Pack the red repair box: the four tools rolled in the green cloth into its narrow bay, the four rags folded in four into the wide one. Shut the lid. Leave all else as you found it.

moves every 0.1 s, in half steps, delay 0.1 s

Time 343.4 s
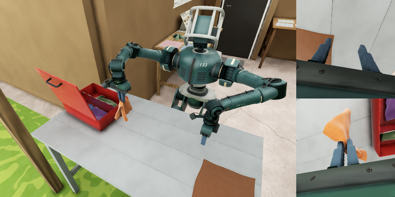C537 R456649444500600500418500557008e467603517 L567681400500600500554500584060e639614418

B501463500
B502463500
B502465499
B502466499
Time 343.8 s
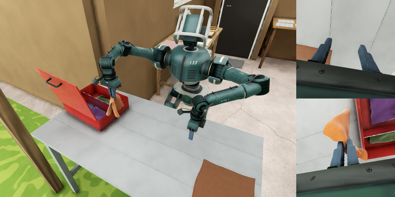C537 R442649452500600500418500557008e453603526 L553681408500600500554500584060e625614426

B501468500
B501470501
B501472500
B502474500
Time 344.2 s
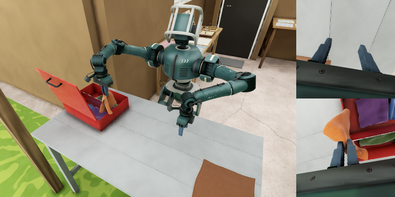C537 R431649459500600500418500557008e442603532 L542681415500600500554500584060e614614433

B501477500
B501479500
B501482500
B501485500
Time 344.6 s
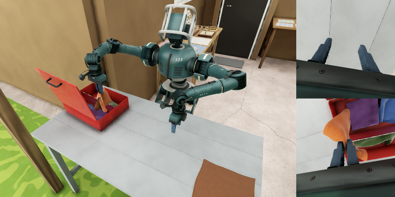C537 R422649464500600500418500557008e434603537 L534681420500600500554500584060e606614437

B500488500
B500490500
B500493500
hold
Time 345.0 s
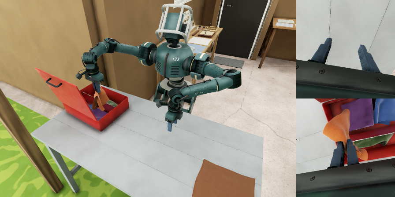C537 R419649466500600500418500557008e430603539 L530681422500600500554500584060e602614440

hold
hold
E494499
E473497
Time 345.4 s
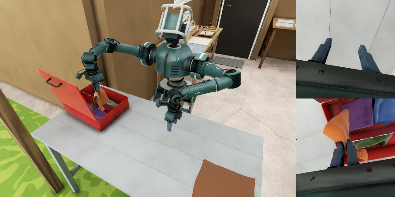C537 R419649466500600500418500557008e430603539 L530681422500600500554500584060e602614440

E442495
E411492
E394491
E394491
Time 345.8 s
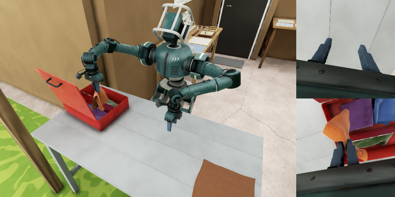C537 R419649466500600500418500557008e430603539 L530681422500600500554500584060e602614440

E415493
hold
hold
hold
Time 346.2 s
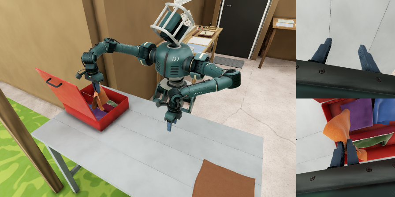C537 R419649466500600500418500557008e430603539 L530681422500600500554500584060e602614440

hold
hold
hold
hold
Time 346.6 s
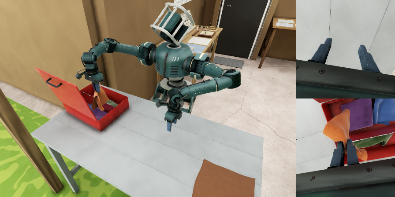C537 R419649466500600500418500557008e430603539 L530681422500600500554500584060e602614440

R500506496500514500500
R501512494500528500500
R503516492500532500500
R501516491500532500500
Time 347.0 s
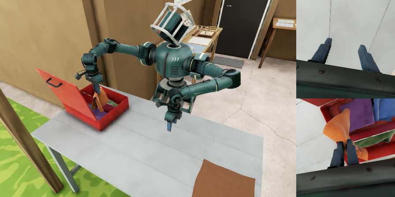C537 R419651465500600500428500569008e430604538 L530681422500600500554500584060e602614440

R501516491500532500500
R503516492500534500500
R503516492500534500500
R501516491500532500500
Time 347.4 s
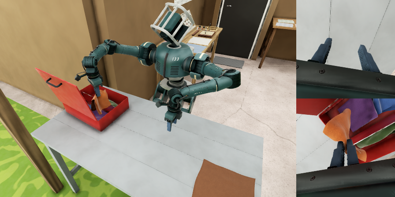C537 R419655463500600500447500585008e431606537 L530681422500600500554500584060e602614440

R500514493500532500500e505498492
R500514493500532500500
R503512492498532499500
R503514492498530499500
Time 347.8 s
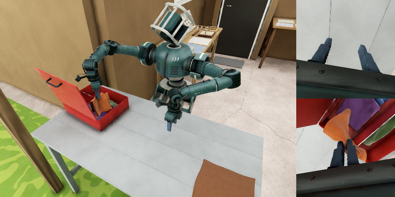C537 R420658461500600500469500595008e432606535 L530681422500600500554500584060e602614440

R500510496500518500500
hold
hold
R500498500500500500500
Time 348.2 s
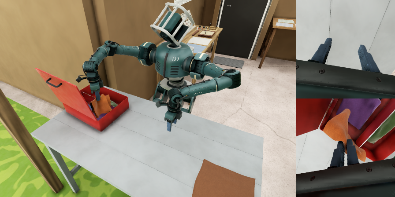C537 R420659461500600500476500597008e432607535 L530681422500600500554500584060e602614440

hold
hold
hold
hold
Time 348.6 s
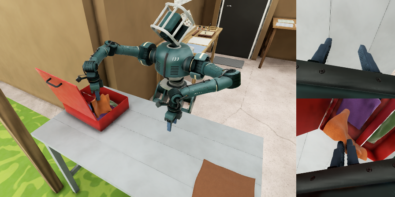C537 R420659461500600500477500597008e432606535 L530681422500600500554500584060e602614440

hold
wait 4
R503520499
R505538496
R504548493
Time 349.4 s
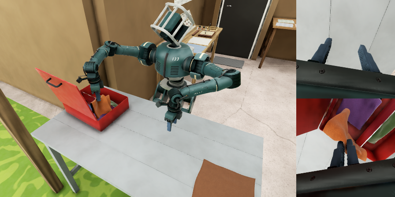C537 R420663460500600500476500597008e431608534 L530681422500600500554500584060e602614440

R506546494
R505546496e498512496
R505544496
R503542495
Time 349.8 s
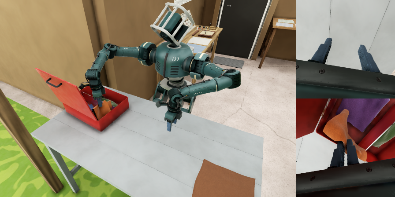C537 R421672459500600500476500597008e430611533 L530681422500600500554500584060e602614440

R502540497
R497536501
R495532504498500499500
R484522511494500494500
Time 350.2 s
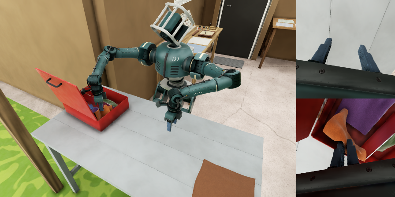C537 R421681459500600500476500597008e429615533 L530681422500600500554500584060e602614440

R472514518493500489500
R465510523491500485500
R465508523490500486500
R465506523491500487500
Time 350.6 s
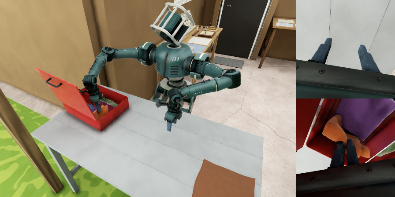C537 R414683464510599493477509597008e424619540 L530681422500600500554500584060e602614440

R466508521491500487500
R466510521490502486500e485510528
R466512521491500485500e488514523
R469516519489500484500
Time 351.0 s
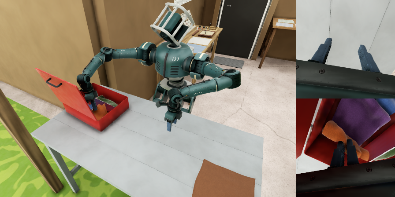C537 R407685468520597486478518596008e421622546 L530681422500600500554500584060e602614440

R473524516487500483500
R475528517486500482500
R476530516487500480500
R477530514487500480500
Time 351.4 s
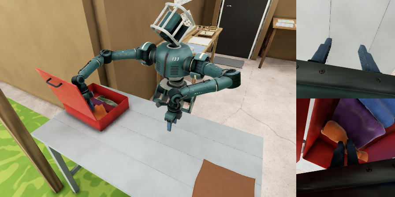C537 R401691472533592477482530594008e418630550 L530681422500600500554500584060e602614440

R478528512487500480500
R483522513485500479500
R486518510483500478500
R489514507484500476500
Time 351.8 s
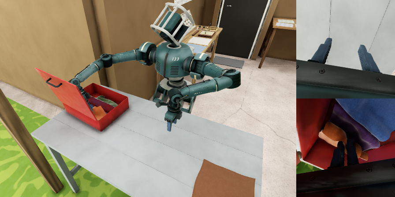C537 R397696475547582467488543590008e418638550 L530681422500600500554500584060e602614440

R492510505485500479500
R496506502491500487500
hold
hold
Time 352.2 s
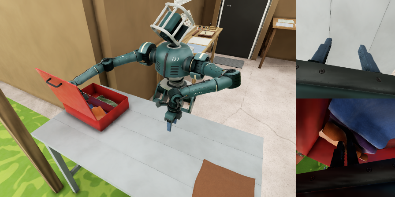C537 R396697475555574462493550586008e420643547 L530681422500600500554500584060e602614440

R502500501500500500500
R500500500
hold
hold
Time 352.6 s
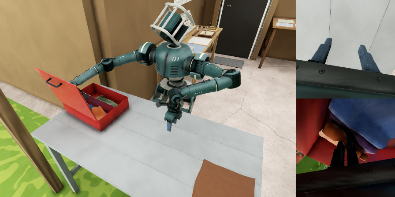C537 R396697475555574462493550586008e420643547 L530681422500600500554500584060e602614440

R499498502500500500503
R497496501500500500514
R496494502
R496494502502500501505
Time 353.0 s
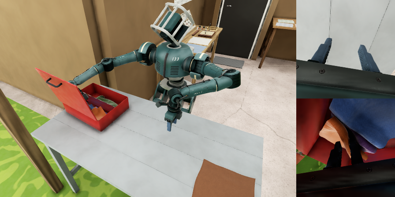C537 R396696476555574462493550586022e420642547 L530681422500600500554500584060e602614440

R489484510504500505500
R482474514505500508500
R478468517506500509500
R479470518507498511505
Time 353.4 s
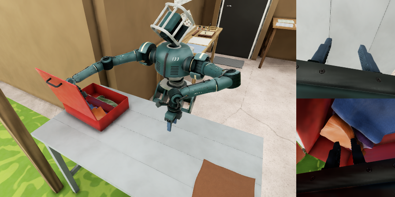C537 R393692478551578464490547588024e419639548 L530681422500600500554500584060e602614440

R489466514508494517500
R500466512510488522504
R510466506510484525500
R516470501509482527503
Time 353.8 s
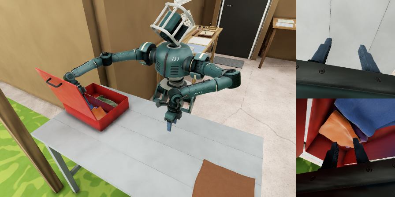C537 R392685481541587473477538589033e417631553 L530681422500600500554500584060e602614440

R519470500509482527500
R519470500509482527504
R519472500507480526500e502464508
R523474498508480524505e505464503
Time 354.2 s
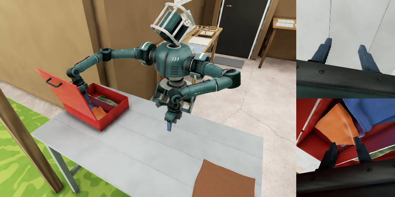C537 R396678481526595484458526587040e417624555 L530681422500600500554500584060e602614440

R528474496508478521500e506468499
R533476492506474520505
R536482492506472518500
R540484489507470516505
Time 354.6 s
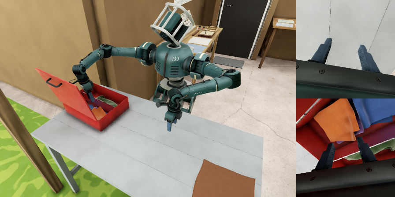C537 R403673479513599492439514578050e418618555 L530681422500600500554500584060e602614440

R542484489508470514500
R543484487506470513505
R541484488506470513500
R538486488504472512500
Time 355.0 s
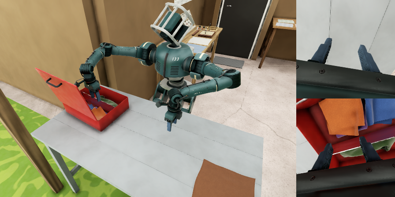C537 R412670477503600499422503563060e420615551 L530681422500600500554500584060e602614440

R524492492502482508500
hold
R500500500
hold
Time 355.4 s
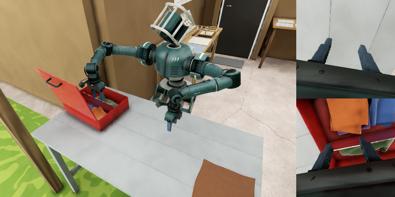C537 R415669475500600500418500557060e421613550 L530681422500600500554500584060e602614440

hold
B500501500
B500504500
B500508500
B499511500
B499514500
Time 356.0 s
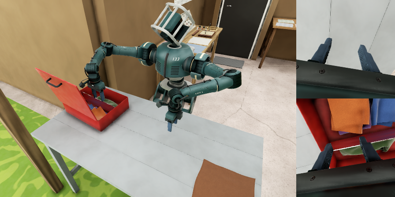C537 R417669474500600500418500557060e424613549 L532681421500600500554500584060e604614438

B499517500
B499520500
B499522500
B499525500
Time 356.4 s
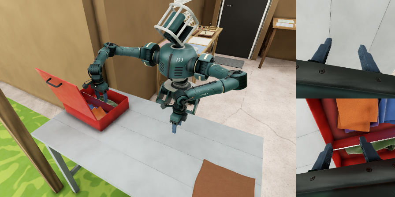C537 R423669471500600500418500557060e431613545 L539681417500600500554500584060e611614434

B499527500
B498530500
B498532500
B498534500
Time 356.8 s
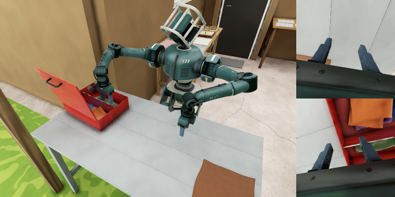C537 R434669464500600500418500557060e442613538 L549681411500600500554500584060e622614428

B498535500
B498536500
B498537500
B498539500
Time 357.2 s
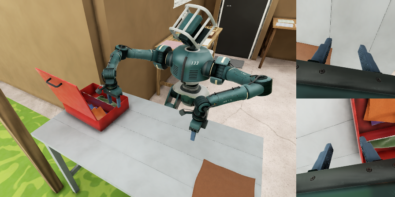C537 R447669457500600500418500557060e455613531 L562681403500600500554500584060e636614420

B498540500
B498540500
B498540500
B498540500
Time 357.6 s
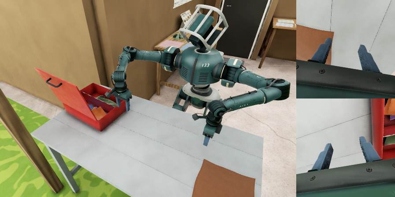C537 R462669448500600500418500557060e470613522 L577681395500600500554500584060e651614411

B498539500
B498539500
B498537500
B498537500
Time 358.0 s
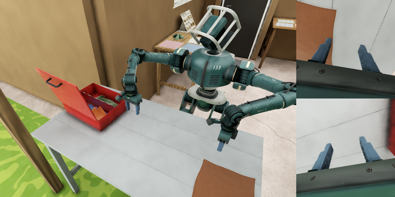C537 R477669440500600500418500557060e485613513 L592681386500600500554500584060e665614403

B498536500
B498534500
B498532501
B499530500
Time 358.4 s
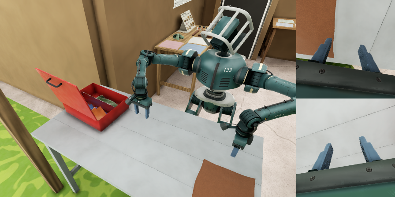C537 R490669432500600500418500557060e498613506 L605681379500600500554500584060e678614396

B499527500
B499525500
B499523500
B499520500
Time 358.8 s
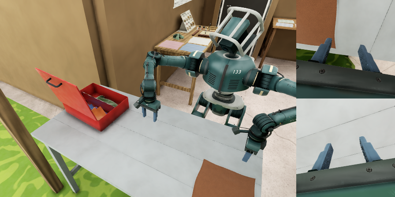C537 R500669426500600500418500557060e507613500 L615681373500600500554500584060e688614390

B499517500
B499514500
R499500502 B499511500
B499508500
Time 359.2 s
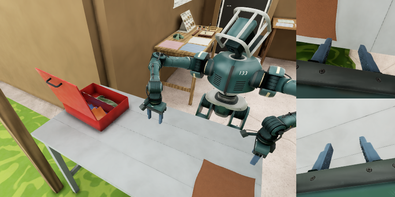C537 R506669423500600500418500557060e513613497 L621681369500600500554500584060e693614387

B500505500
hold
hold
hold
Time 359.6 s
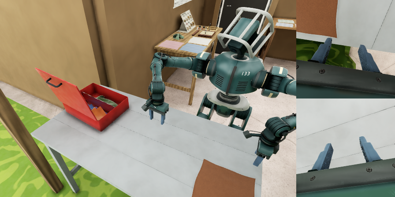C537 R507669422500600500418500557060e514613497 L623681368500600500554500584060e694614386

hold
hold
E502500
E520500
E551500
